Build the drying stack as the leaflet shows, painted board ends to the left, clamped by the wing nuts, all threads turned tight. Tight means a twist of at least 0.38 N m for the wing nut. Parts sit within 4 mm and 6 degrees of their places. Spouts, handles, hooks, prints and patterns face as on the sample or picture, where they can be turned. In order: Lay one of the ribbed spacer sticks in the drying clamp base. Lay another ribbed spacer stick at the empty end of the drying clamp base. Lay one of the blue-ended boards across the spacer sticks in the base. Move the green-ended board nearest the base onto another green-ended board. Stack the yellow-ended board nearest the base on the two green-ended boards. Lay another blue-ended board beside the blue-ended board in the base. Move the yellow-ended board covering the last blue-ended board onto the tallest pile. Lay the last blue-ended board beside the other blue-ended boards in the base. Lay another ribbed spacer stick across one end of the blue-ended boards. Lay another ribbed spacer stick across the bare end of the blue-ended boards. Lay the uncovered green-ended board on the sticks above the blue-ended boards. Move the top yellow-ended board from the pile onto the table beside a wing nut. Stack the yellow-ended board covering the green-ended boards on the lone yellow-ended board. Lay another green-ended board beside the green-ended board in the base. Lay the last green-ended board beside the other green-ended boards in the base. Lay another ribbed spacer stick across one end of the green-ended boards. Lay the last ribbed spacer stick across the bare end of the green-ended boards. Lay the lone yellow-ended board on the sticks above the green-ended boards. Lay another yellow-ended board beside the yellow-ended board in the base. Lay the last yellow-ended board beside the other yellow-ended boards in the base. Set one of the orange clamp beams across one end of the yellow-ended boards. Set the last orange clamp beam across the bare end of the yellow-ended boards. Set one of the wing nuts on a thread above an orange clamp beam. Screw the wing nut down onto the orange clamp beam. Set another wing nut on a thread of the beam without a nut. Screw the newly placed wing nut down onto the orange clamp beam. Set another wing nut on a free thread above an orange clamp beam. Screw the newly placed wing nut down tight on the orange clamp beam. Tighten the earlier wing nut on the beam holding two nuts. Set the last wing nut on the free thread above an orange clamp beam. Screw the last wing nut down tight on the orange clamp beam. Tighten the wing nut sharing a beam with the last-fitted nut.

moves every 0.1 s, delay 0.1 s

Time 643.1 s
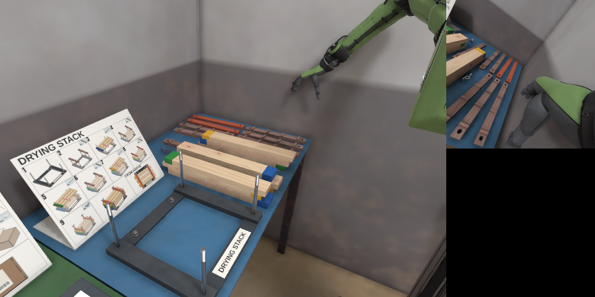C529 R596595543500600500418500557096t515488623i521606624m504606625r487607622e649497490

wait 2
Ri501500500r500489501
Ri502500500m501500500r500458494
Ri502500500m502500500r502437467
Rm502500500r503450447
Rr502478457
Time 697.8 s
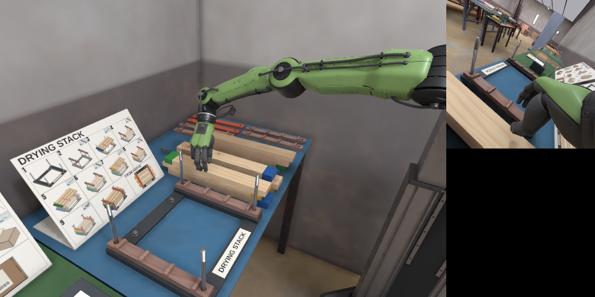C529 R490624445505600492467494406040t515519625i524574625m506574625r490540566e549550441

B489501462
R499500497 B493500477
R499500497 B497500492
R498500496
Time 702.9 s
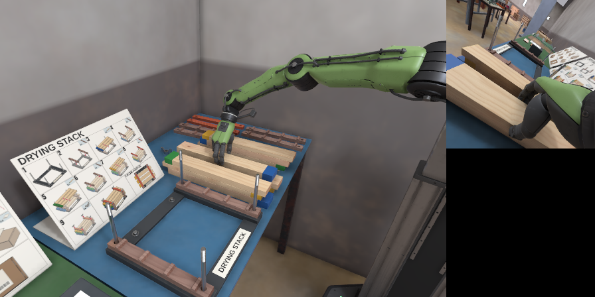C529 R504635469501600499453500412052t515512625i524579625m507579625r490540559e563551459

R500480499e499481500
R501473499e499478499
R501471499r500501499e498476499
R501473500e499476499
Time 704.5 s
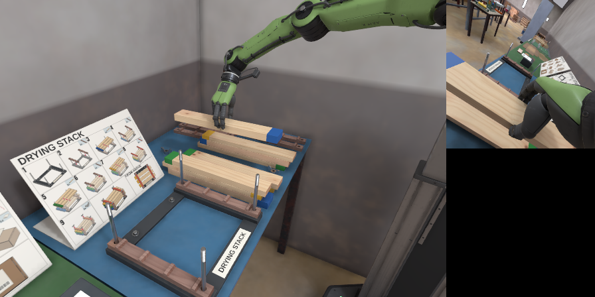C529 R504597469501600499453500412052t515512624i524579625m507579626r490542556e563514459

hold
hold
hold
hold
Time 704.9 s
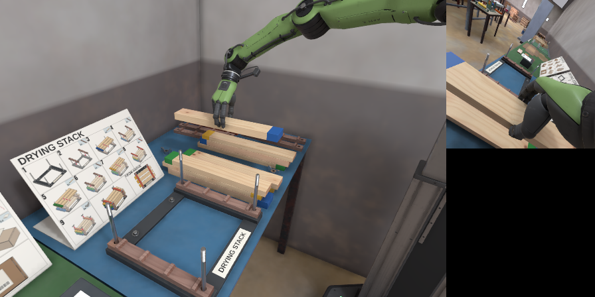C529 R504597469501600499453500412052t515512624i524579625m507579626r490542556e563512459

B500500501
B503500510
B508500526
R498498497 B512500541
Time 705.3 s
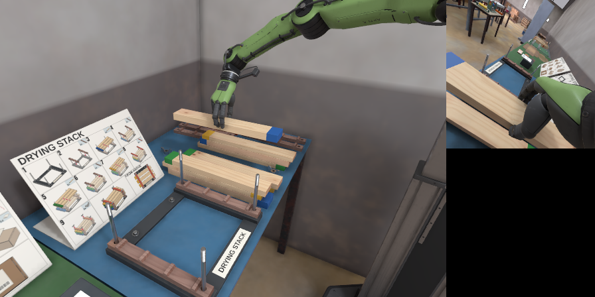C529 R502597466501600499455499411052t516512624i524579625m507579626r490542556e562512458

B512501544
B510500535
B505500516
R504498506
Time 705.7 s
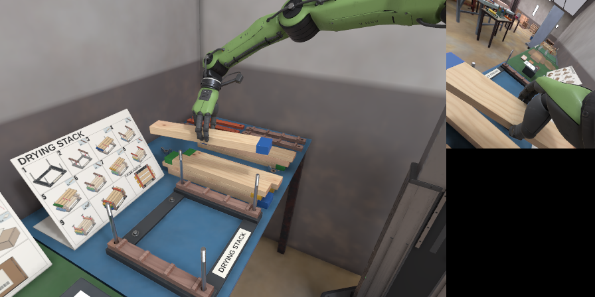C529 R489597442501600500465500406052t515512624i524579625m507579626r490542556e551512442

R504499506500500501500
R502499503
hold
hold
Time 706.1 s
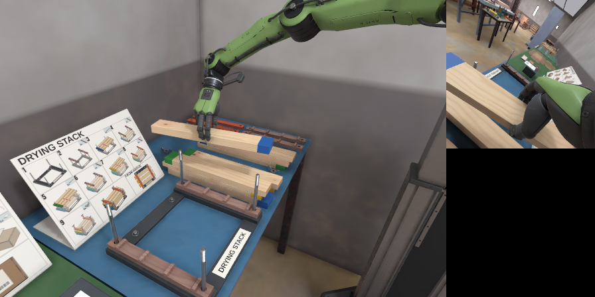C529 R491597445501600499465500406052t516512624i524579625m507579626r490542556e551512442

hold
hold
hold
R499489500501497499500
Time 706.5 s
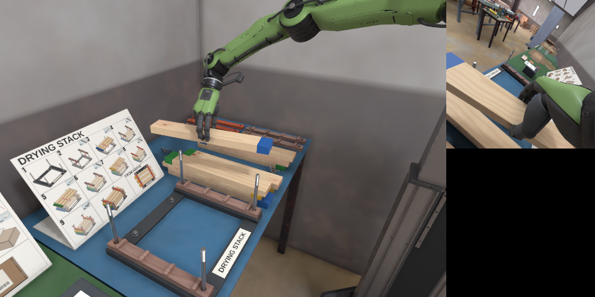C529 R491597444501600499465500406052t516512624i524579625m507579626r490542556e551512442

R496479499501494498500
R491476495502494499500
R489480492502496500500
R486486488502499501500
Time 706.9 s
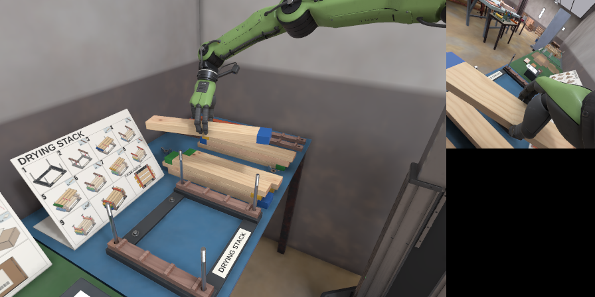C529 R488589443502600502472502404052t516512624i524579625m507579626r490542556e548509440

R484493484502502502500
R479503477502507504500
R476510472501511506500
R476514470500513508500
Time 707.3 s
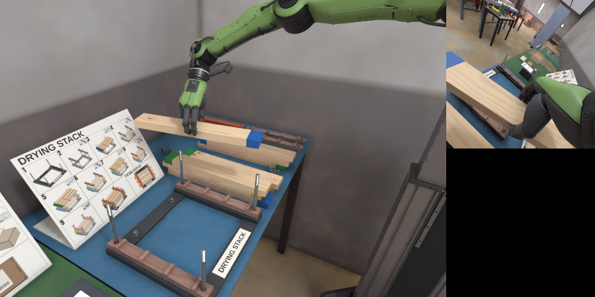C529 R480589436499600504466504406052t516512624i524579625m507579626r490542556e545506436

R478516470499514509500
R481517471498515509500
R484516471497516509500
R486514471497516509500
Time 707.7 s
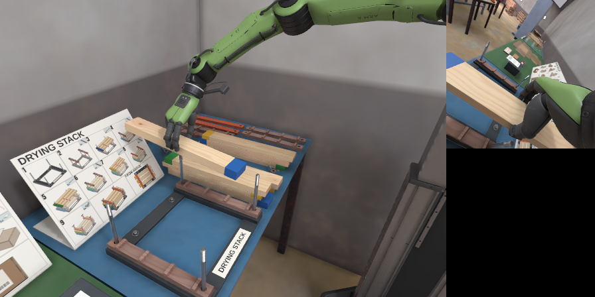C529 R470596423488599504447497415052t516512624i524579625m507579626r490542556e544507436

R489512471497516508500
R491510471497516508500
R493508472496516508500
R496505472496516507500
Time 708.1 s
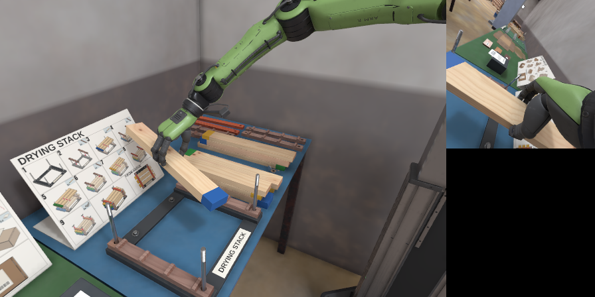C529 R464601411478597504429487430052t516512624i524579625m507579626r490542556e546511437

R498503473496516506500m499485496r500501499
R500501474496516506500
R502499474496517506500
R505497475496517505500
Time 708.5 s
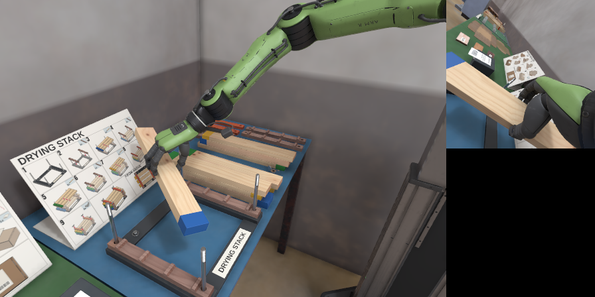C529 R463603400470595505416476451052t516512624i524579625m506579626r490543556e548517437

R507495477496517504500
R510494479496517503500
R512493480496517503500
R514492481496518502500
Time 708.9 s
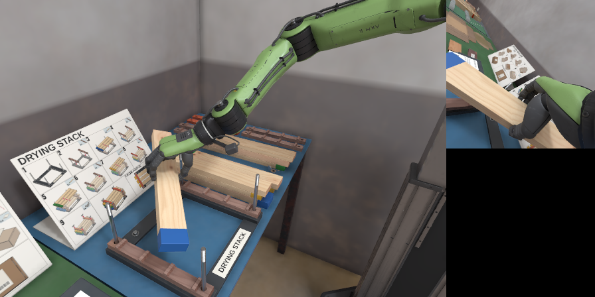C529 R466601390467594507408469475052t516512624i524579625m506579626r490543555e550524437

R517492483496518501500
R519493486496518500500
R521494488496518499500
R523497490496518498500
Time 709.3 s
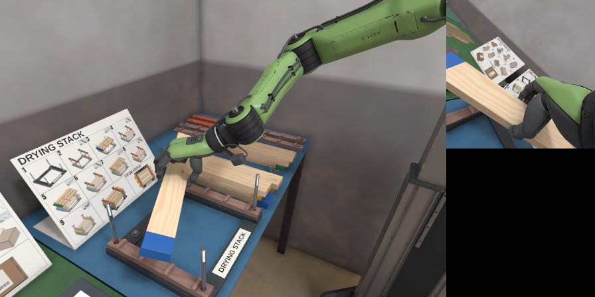C529 R473599383468594511405467503052t516512624i524579625m506579626r490543555e553532434

R524500491496518497500
R525506493496517495500
R525513495497516494500
R523522497496514493500
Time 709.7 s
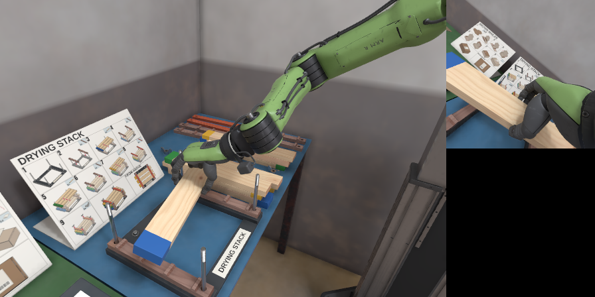C529 R484600379476596512408474529052t516512624i524579625m506579626r490543555e557542429

R521530498496512492500
R519540501496509491500
R518546502495506492500
R515543503495503493500
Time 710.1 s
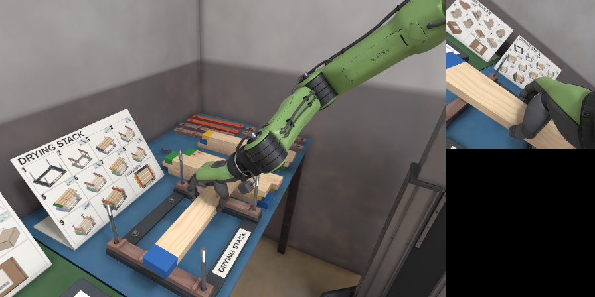C529 R493615379490599509412487545052t516512624i524579625m506579626r490543555e563553423

R511534503497501495500t500529495
R506519502498500497500
hold
hold
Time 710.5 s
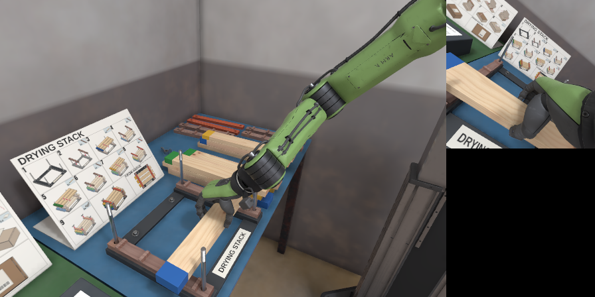C529 R497628380496600504412494547052t514512625i524579625m506579626r490543555e568559420

hold
hold
R501499500
R502499499t503529494
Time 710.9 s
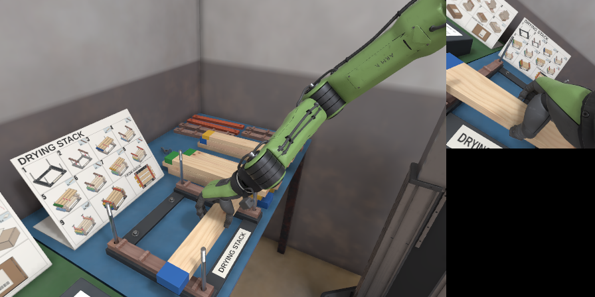C529 R497628380496600505412494547052t514512625i524578625m506579626r490543555e568559420

hold
hold
hold
R500504499499500500500
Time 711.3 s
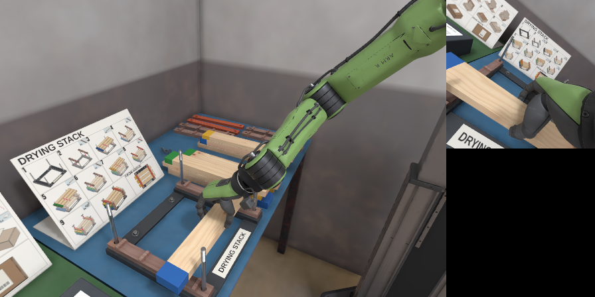C529 R497628380496600504412494547052t515512625i524579625m506579626r490543555e568559420

R499510498498501499500
R499512498498501498500
R499511498
R500512499499500498500
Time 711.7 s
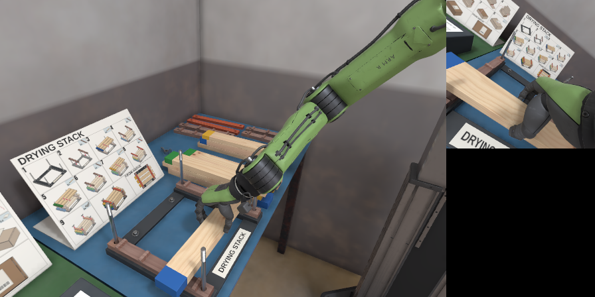C529 R497632379497600502412497548052t515512625i524579625m506579626r490543555e569560418

R501511500
R501506500499500499500
hold
hold
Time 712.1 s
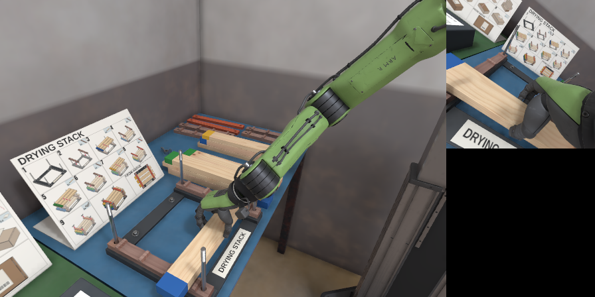C529 R497636379499600501412499548052t515512625i524579625m506579626r490543555e569562416

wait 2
R500500500t501515498i500493499m500492498
Rt499500500i500499500m500499500
Rt500499500i500502500m500502500
R501499499t500498500i500503500m500503500
Rt500497500i500504500m500504500
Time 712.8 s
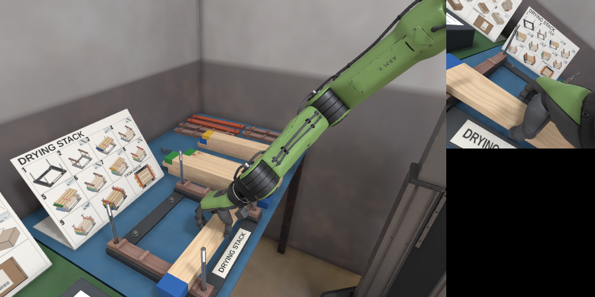C529 R497636379499600501412499548055t515509625i524580626m506580626r490543555e569562416

Rt500494500i500507500m500507500r500499503
Rt500495500i500507500m500507500r500499505
Rt500498500r500499505
Ri499502500r500499505
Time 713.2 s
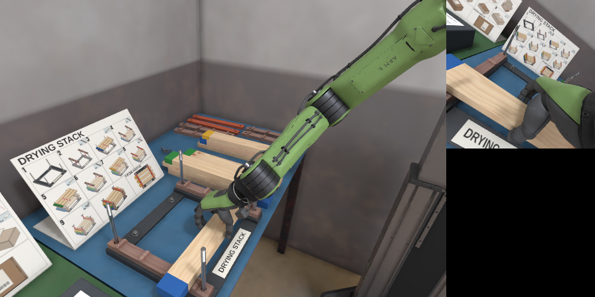C529 R497636379499600501412499548067t515505625i524587626m506587626r490542558e569562416

Ri499500500r500499505
Rr500499504
Rr500499503
hold
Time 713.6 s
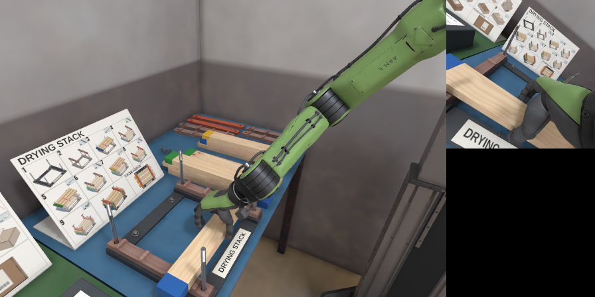C529 R497636379499600501412499548069t515505625i524589626m506589626r490541564e569562416

hold
R500491500501500501500
R501482500501500502500
R502479500502502503500
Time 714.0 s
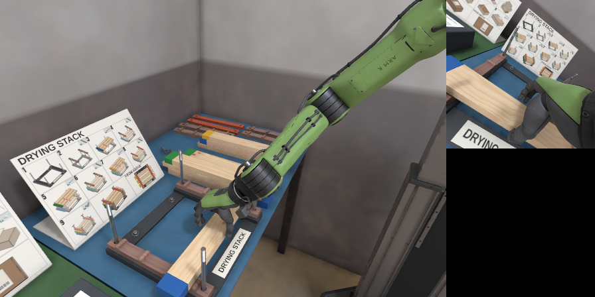C529 R497634379498600502412498548069t515505625i523588626m506589626r490540566e569561416

R504481501502504502500
R508486500501509501500
R512491500500513500500
R514495500500515499500
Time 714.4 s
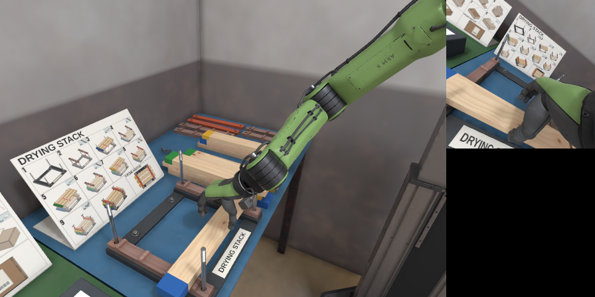C529 R499627380496600504418495556069t515505625i523588626m506589626r490540566e568560419

R513498499500517499500
R512499498499517499500
R511499498499517499500
R509499498500517500500
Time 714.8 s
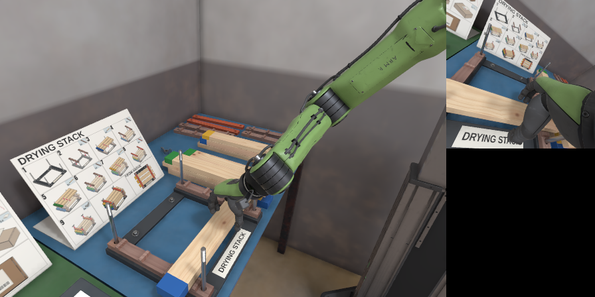C529 R504626379498600503431496573069t515505625i523588626m506589626r490540566e569562415

R508498498500517500500
R508496498500517501500
R507496499501517501500
R506497500501513501500
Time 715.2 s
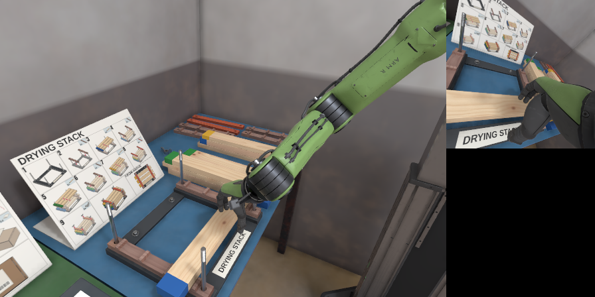C529 R508625378498600503455496589069t515505625i523588626m506589626r490540566e569564410

R504498501501507501500
R502500501501503500500
hold
R500500500500500500500
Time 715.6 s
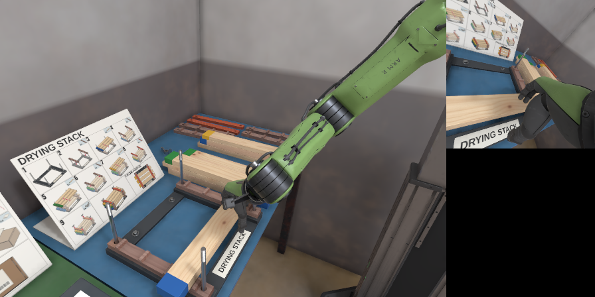C529 R510624379498600505465495593069t515505625i523588626m506589626r490540566e569565407

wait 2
B504500494
B510500485
B517500474
B524499464
